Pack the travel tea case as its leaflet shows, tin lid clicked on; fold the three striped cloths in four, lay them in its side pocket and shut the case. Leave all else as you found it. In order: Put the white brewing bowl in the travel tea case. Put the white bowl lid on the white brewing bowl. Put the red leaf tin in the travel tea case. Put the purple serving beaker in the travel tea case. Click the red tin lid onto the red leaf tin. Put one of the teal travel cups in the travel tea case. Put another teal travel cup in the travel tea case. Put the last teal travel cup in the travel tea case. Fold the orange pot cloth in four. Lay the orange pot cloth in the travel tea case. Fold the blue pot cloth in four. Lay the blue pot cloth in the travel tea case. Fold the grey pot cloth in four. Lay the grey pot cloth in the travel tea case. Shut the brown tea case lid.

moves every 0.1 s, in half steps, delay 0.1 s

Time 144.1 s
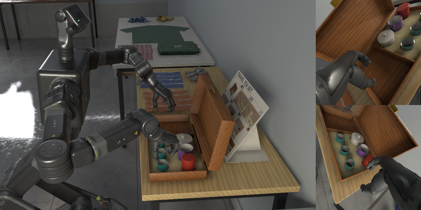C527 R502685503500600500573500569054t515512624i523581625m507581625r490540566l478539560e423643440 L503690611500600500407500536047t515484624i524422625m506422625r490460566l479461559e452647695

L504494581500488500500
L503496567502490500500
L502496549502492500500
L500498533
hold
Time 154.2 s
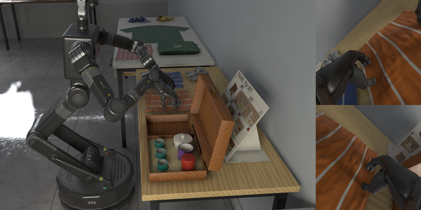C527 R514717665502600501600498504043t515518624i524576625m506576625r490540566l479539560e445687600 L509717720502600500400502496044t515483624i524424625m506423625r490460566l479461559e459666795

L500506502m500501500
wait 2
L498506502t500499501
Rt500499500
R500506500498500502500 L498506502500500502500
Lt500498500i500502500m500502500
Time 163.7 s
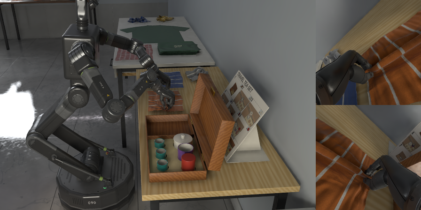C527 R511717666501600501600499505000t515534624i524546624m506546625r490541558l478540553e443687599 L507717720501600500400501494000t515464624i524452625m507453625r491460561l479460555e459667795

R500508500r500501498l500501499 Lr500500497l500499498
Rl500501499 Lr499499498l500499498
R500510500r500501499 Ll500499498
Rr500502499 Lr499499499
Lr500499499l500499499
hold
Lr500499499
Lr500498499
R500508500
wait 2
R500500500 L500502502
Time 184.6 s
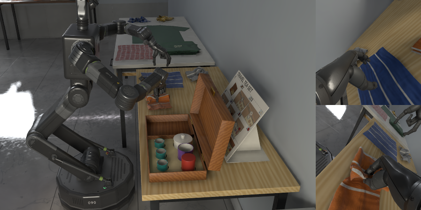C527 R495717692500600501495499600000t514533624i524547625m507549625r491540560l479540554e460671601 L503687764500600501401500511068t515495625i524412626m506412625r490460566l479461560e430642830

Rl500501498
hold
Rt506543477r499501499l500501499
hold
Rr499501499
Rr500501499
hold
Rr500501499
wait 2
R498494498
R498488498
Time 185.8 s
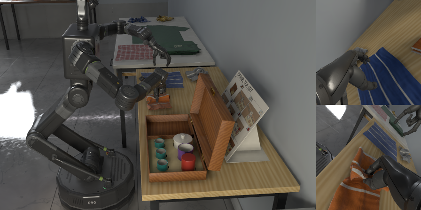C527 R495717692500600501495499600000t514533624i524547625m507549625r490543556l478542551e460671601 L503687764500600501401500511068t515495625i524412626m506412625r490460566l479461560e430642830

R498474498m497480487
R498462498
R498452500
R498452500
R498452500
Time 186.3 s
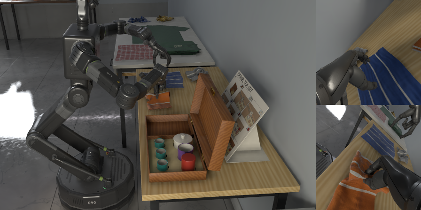C527 R495709692500600501495499600000t514533624i524547625m506549625r490543556l478542551e461668601 L503687764500600501401500511068t515495625i524412626m506412625r490460566l479461560e430642830

R498454498
R498454498
R498452498
R498452500
R498452500
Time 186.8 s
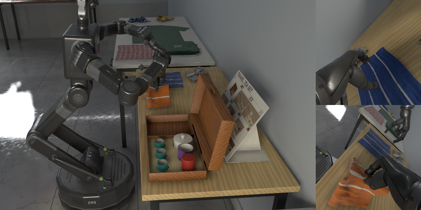C527 R495697691500600501495499600000t514533624i524547625m506549625r490543556l478542551e463663600 L503687764500600501401500511068t515495625i524412626m506412625r490460566l479461560e430642830

R498458500
R498462500
R498472498
R498480498
R498490498
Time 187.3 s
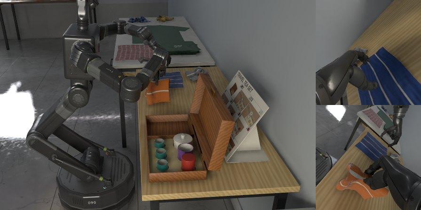C527 R495689692500600501495499600000t514533624i524547625m506548625r490543556l478542551e465660601 L503687764500600501401500511068t515495625i524412626m506412625r490460566l479461560e430642830

hold
hold
hold
hold
hold
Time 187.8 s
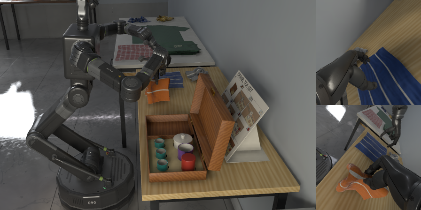C527 R495688692500600501495499600000t514533624i524547625m506548625r490543556l478542551e465660601 L503687764500600501401500511068t515495625i524412626m506412625r490460566l479461560e430642830

hold
hold
hold
hold
hold
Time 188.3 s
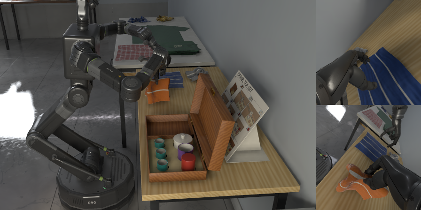C527 R495688692500600501495499600000t514533624i524547625m506548625r490543556l478542551e465660601 L503687764500600501401500511068t515495625i524412626m506412625r490460566l479461560e430642830

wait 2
R501498490
R505498480
R508498466
R509498458
R511498453
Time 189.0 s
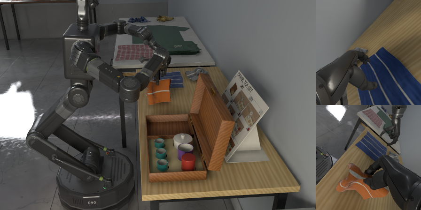C527 R497688686500600501495499600000t514533624i524547625m506548625r490543556l478542551e463659597 L503687764500600500401500511068t515495625i524412626m506412625r490460566l479461560e430642830

R511500453500498500500e484488473
R511500453
R511500455
R511498455
R511500455
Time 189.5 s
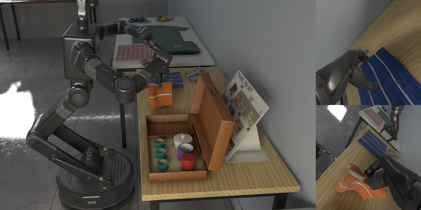C527 R500688674500600501494499600000t514533624i524547625m506548625r490543556l478542551e458657591 L503687764500600501401500511068t515495625i524412626m506412625r490460566l479461560e430642830

R511500453
R511498455498498500500
R511498453
R511498455
R511500455
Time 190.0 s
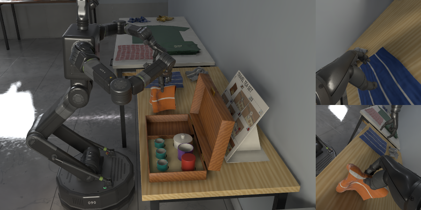C527 R503689663500600500494500600000t514533624i524547625m506548625r490543556l478542551e454656586 L503687764500600501401500511068t515495625i524412626m506412625r490460566l479461560e430642830

R511500455
R509502454
R507504454
R505504454
R505506454
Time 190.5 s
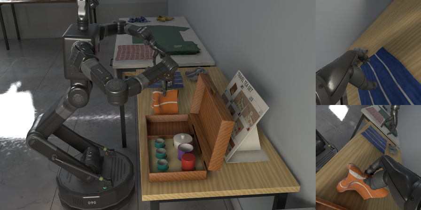C527 R506690652500600500494500600000t514533624i524547625m506548625r490543556l478542551e450655583 L503687764500600501401500511068t515495625i524412626m506412625r490460566l479461560e430642830

R503508452
R501508454
R501508454
R503508456
R503510454e485490487
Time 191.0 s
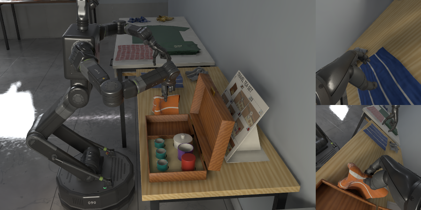C527 R507692640500600500494500600000t514533624i524547625m506548625r490543556l478542551e446655579 L503687764500600501401500511068t515495625i524412626m506412625r490460566l479461560e430642830

R503508454
R501508454
R501512454
R501512456
R503512456502500500500
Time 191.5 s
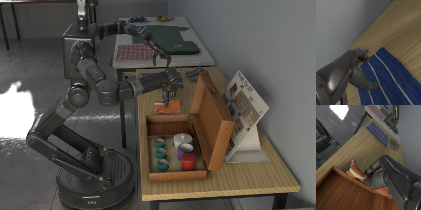C527 R508695628500600500494500600000t514533624i524547625m506548625r490543556l478542551e442653576 L503687764500600501401500511068t515495625i524412626m506412625r490460566l479461560e430642830

R503512456504500500500
R501514456506500500500
R501514454
R501514454504500500500
R501514456504500500500
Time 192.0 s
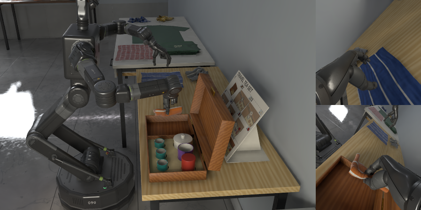C527 R508699617500600504494496600000t514533624i524547625m506548625r490543556l478542551e439654575 L503687764500600501401500511068t515495625i524412626m506412625r490460566l479461560e430642830

R501514456504500500500
R501514456504500498500
R503516456504500498500
R501516458506500500500
R501516458506498500500
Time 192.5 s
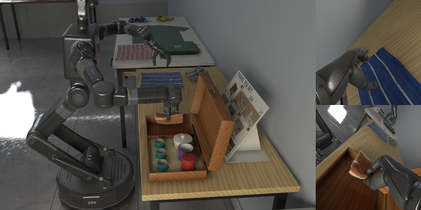C527 R509704606500600509494491599000t514533624i524547625m506549625r490543556l478542551e439655575 L503687764500600501401500511068t515495625i524412626m506412625r490460566l479461560e430642830

R501516456504500500500
R503518458504500500500
R502518464504500500500
R502518472
R499514478502500500500
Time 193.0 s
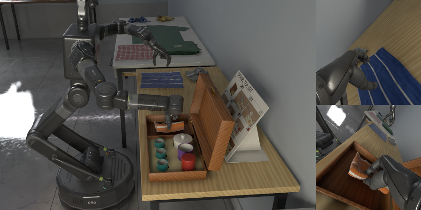C527 R510709596499599513494487599000t514533624i524547625m506549625r490543556l478542551e441657577 L503687764500600501401500511068t515495625i524412626m506412625r490460566l479461560e430642830

R499510486e508496502
R498504494
hold
R498498500
hold
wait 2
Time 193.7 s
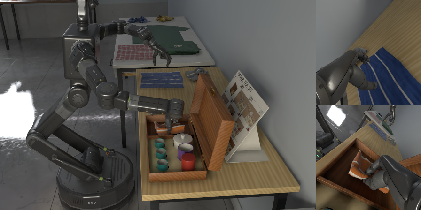C527 R510710594499599514494486599000t514533624i524547625m506549625r490543556l478542551e442656577 L503687764500600501401500511068t515495625i524412626m506412625r490460566l479461560e430642830

hold
hold
R498496504
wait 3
R498500498
R498504496
R498504496
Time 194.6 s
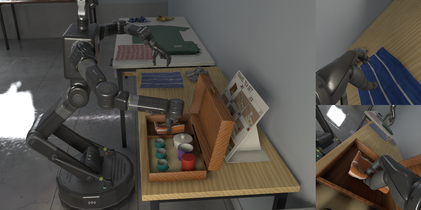C527 R510711594499599514494486599000t514533624i524547625m506549625r490543556l478542551e442656577 L503687764500600501401500511068t515495625i524412626m506412625r490460566l479461560e430642830

R498504496
hold
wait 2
Rt506542479i493481490
Rt504532486i496489494m499489492r500499502l500499501
Rt502510496i500508501m500506498r500498506l500499502
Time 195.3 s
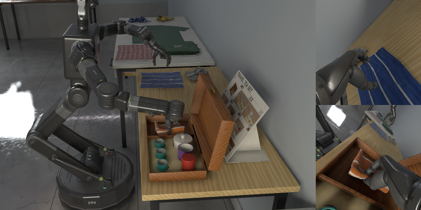C527 R510712594499599514494486599000t514534624i524547625m506549625r490543556l478542551e442657577 L503687764500600501401500511068t515495625i524412626m506412625r490460566l479461560e430642830

Rt501494500i501517502m501518500l501498507
Rt501490500i501520500m501519500
Rt500487501i499516499m501515501r500500502
Rt500494501i499507499m500505501r500500502l500499502
Ri499501500r500500502
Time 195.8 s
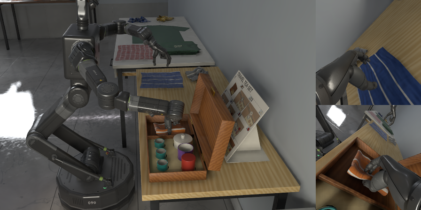C527 R510712594499599514494486599028t515526624i524568625m506569625r490541562l479540558e442657577 L503687764500600501401500511068t515495625i524412626m506412625r490460566l479461560e430642830

Rr500500502l500500501
Rt500501500m500499500r500500502
Rr500500502
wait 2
R498486498t500498500i500502500m500502500
R498472498i500503500
R498454498t500494500i500506500m500506500
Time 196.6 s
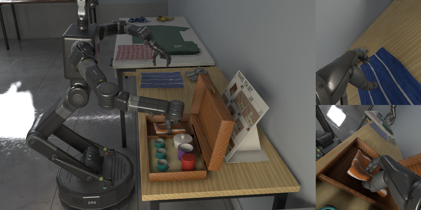C527 R510710593499599514494486599029t515525625i523569625m506569625r490541566l479539559e442656577 L503687764500600501401500511068t515495625i524412626m506412625r490460566l479461560e430642830

R498446500t500498500i500502500m500502500
R498444506498508500500t500494500i500506500m500506500
R495448518494518502500t500498500i500501500m500501500
R492454530490528501500t500493500i500506500m500507500
R490460537488532501500t500498500i500501500m500501500
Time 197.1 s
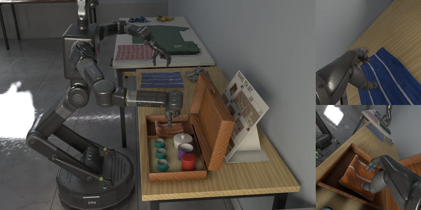C527 R510698595500599511502489599041t515519625i523575625m506575626r490541566l479539559e436651573 L503687764500600501401500511068t515495625i524412626m506412625r490460566l479461560e430642830

R491464546488532501500t500494500i500506500m500506500
R491466550488532501500t500499500i500502500m500501500
R493472552492530500500t500494500i500506500m500506500
R493480554496528500500t500498500i500501500m500501500
R495488556498524500500t500496500i500504500m500504500
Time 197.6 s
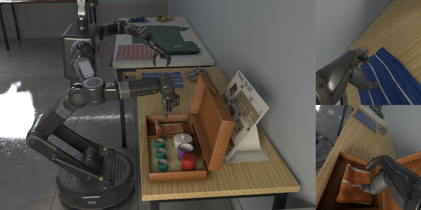C527 R508691606500600501528499596053t515513625i523581625m506581626r490541566l479539559e428646568 L503687764500600501401500511068t515495625i524412626m506412625r490460566l479461560e430642830

R494492560500522500500i500502500m500502500
R496494562500522500500t500497500i500503500m500503500
R496496564500524500500
R498496566500524500500t500498500i500502500m500502500
R496496566500522500500t500498500i500502500m500502500e508498502
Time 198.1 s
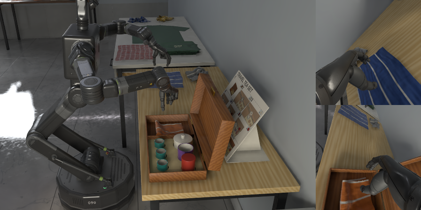C527 R507689621500600500547500588060t515509625i523584625m507584626r490541566l479539559e428646568 L503687764500600501401500511068t515495625i524412626m506412625r490460566l479461560e430642830

R496496564500522500500
R496496564502522500500t500498500i500502500m500502500
R496496564502522500500
R496496564500522500500t500498500m500502500
R496496564500524498500i500501500
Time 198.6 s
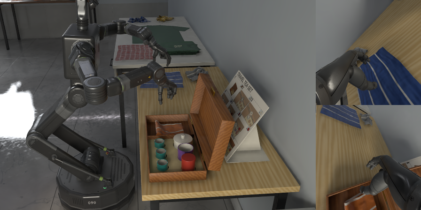C527 R506689637500600500563500578065t515507625i524587625m507587626r490541566l479539559e432648570 L503687764500600501401500511068t515495625i524412626m506412625r490460566l479461560e430642830

R496496566500524498500i500501500
R496496560500522500500
R497498552500518500500t500499500i500501500m500501500
R498498538500514500500
R498498526500510500500
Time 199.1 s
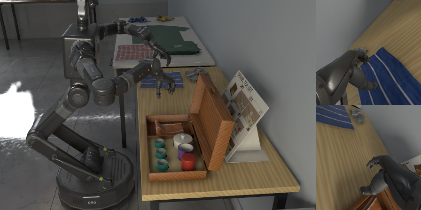C527 R506689652500600500576500565068t514506625i524588625m507588626r490541566l479539559e440652575 L503687764500600501401500511068t515495625i524412626m506412625r490460566l479461560e430642830

R499496514
hold
hold
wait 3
R498500498
hold
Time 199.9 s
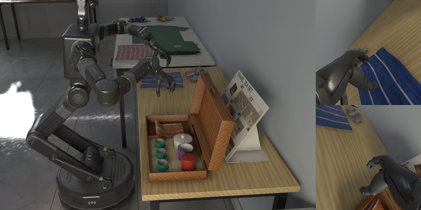C527 R506688654500600500578500562068t514505625i524588625m507589626r490541566l479539559e441652576 L503687764500600501401500511068t515495625i524412626m506412625r490460566l479461560e430642830

hold
R498498500
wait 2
R497500516500504500500 L498500508
R498502534500508500500 L497504516
R498502558500512500500 L498510526500498500500
R498504572500514500500e553520543 L500514534498496500500
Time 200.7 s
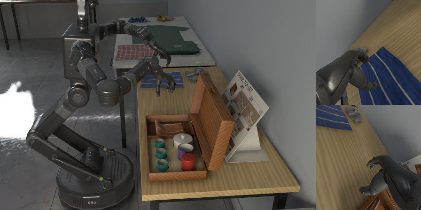C527 R506689658500600500580500560068t514505625i524588625m507589626r490541566l479539559e446655579 L502688766500600501401500511068t515495625i524412626m506412625r490460566l479461560e428642831

R497506580500516500500 L500514538
R497506582500518500500 L500514538500496500500
R497504582500518498500 L498514536500496500500
R497504580500518498500 L498514536500496500500
R497504580500516500500 L498514536500496500500
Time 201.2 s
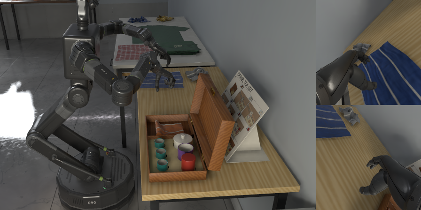C527 R505691678500600500588500547068t514505625i524588625m507589626r490541566l479539559e460661595 L503692775500600500400500507068t515495625i524412626m506412625r490460566l479461560e421642833

R497504580500516500500 L498514536500496500500
R497506580500518500500 L498514536500496500500
R497506580500518500500 L500512536500496498500
R497506580500518500500e537508588 L500514536
R497504580500516498500e533504588 L498514536500496500500
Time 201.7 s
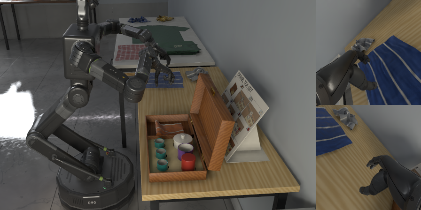C527 R505693699500600500594500534068t514505625i524588625m507589626r490541566l479539559e471666617 L503696784500600500400500504068t515495625i524412626m506412625r490460566l479461560e416641835

R497504580500518498500e527504590 L498514536500496500500
R497506580500518500500 L498512536500496500500
R497506578500518500500 L500512536
R497510576500516500500 L498514534500496500500
R495516574502516498500 L498516532
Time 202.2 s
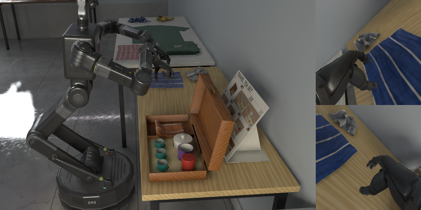C527 R505695719500600500598500519068t514505625i524588625m507589626r490541566l479539559e476667640 L503700794500600499400500502068t515495625i524412626m506412625r490460566l479461560e411641836

R495524574502514498500 L498516528500496498500
R494530572500514498500e493506580 L499520522
R494532570500512498500e495492576 L499524516
R494536566500512498500e500476568 L499530510502498500500
R496540562502512498500e500470564 L498534504
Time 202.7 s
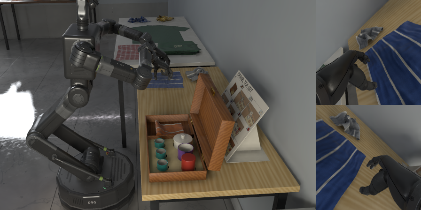C527 R504702738501600500600499507068t514505625i524588625m507589626r490541566l479539559e475666659 L503706801501600499400501499068t515495625i524412626m506412625r490460566l479461560e410642836

R497546544e501474548 L498534500
R497546524502504500500e498486528 L498528498
R498540508e497498514 L498520498
R498530504 L498514496
L498506498
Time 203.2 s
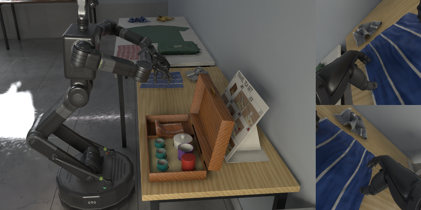C527 R504713746501600500600499502068t515505625i524588625m507589626r490541566l479539559e475664666 L503714801501600500400501498068t515495625i524412626m506412625r490460566l479461560e411644836

R498504500
hold
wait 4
R500496496
L498496498
hold
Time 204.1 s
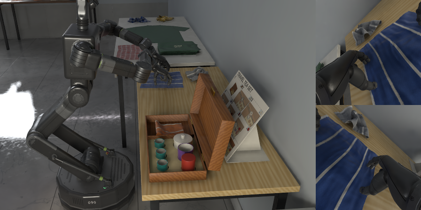C527 R504714746501600500600499502068t515505625i524588625m507589626r490541566l479539559e474664665 L503715801501600500400501498068t515495625i524412626m506412625r490460566l479461560e411644836

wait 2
R498500498 L500498498
R498504498 L500502498
R498508498 L498506498
R498508498 L498508498
R498506498 L498506498
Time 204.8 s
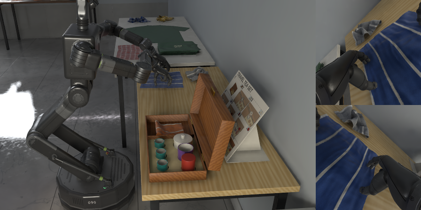C527 R504716746501600500600499502068t515505625i524588625m507589626r490541566l479539559e474665665 L503716801501600500400501498068t515495625i524412626m506412625r490460566l479461560e411644836

R498506498 L498506498
R498506498 L498506498
R498508498 L498508498
R498510498t501500500 L498508498
hold
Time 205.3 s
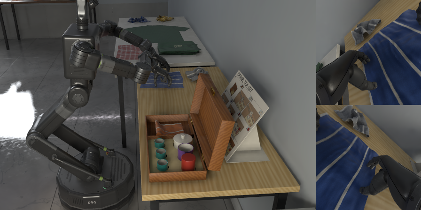C527 R504717746501600501600499502068t514505625i524588625m507589625r490541566l479539559e474665666 L503717801501600500400501498069t514495624i524412626m506412625r490460566l479461560e412645836

R498508498 Lt501500500m500499500
hold
Rm499500500 L498508498
Rt501500499
Lt502499500
Lm500499501
Rt502500500
R500508498500500502500
Rt502500501m500500501
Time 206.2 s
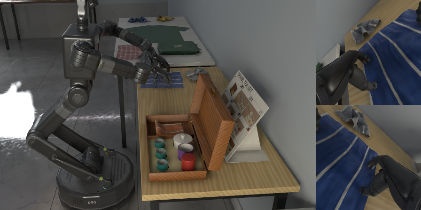C527 R504717746501600501600499502069t514505624i524588625m506589625r490541566l479539559e474665666 L503717801501600500400501498069t514495624i524411626m506412625r490460566l479461560e412645836

hold
hold
Rt502500501 Lt502499500m501498501
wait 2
Rm501501501 Lt502499501
Ri500499500m501499500
Rt501505500i500497500m500496500r500500499 Lt502498501
Rt501517499i500491500m500491499r500500497l500500498 Lt501495500i500504500m500505500
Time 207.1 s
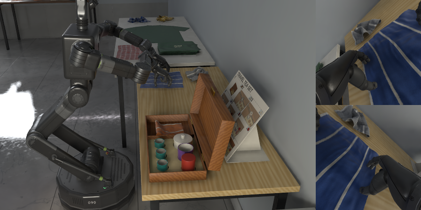C527 R504717746500600501600500502068t515505625i523587625m506588625r490541566l479539559e474665666 L503717801501600500400501498068t515495625i524411626m507411625r490460566l479461560e412645836

Rt502533495i499484499m500484497 L498506498498500502500t500497500
R500508496t504544489i499478497m499479495r500500497l501500497 Li500504500
Rt504540487i499477496m499479495r500500497 L500508498500500502500t500496500i500504500m500505500
Rt503526489i499478495m499481496l501501498 Li500504500m500505500
R498506498t501513495i499483496m500485497r500500497l501501498 Li500505500m500505500
